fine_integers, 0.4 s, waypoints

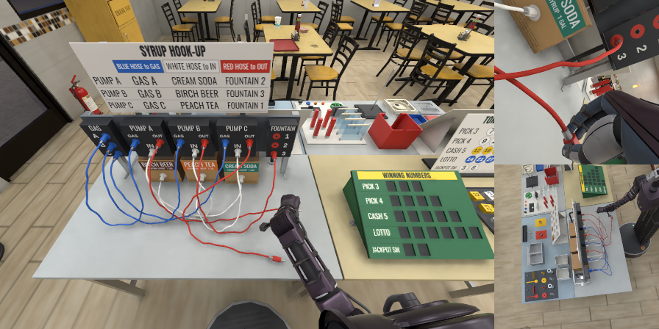R 442 -227 102, 9 -42 -90, 97 -17 18, 11, tips 11 27 105, 20 50 105, 5 52 106, -8 35 48, -18 34 44. Base. Head -9 49. Camera 127 -14 746, 65 -10 -75, -15 -99 0
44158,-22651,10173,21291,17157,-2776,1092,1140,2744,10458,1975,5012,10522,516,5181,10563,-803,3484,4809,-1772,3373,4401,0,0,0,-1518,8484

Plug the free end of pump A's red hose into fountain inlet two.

44172,-22635,12361,21293,17158,-2769,0,1218,4130,9986,1862,4394,10307,486,4446,10249,-903,3584,4709,-1772,3473,4301,23,-5,3,-1522,8471
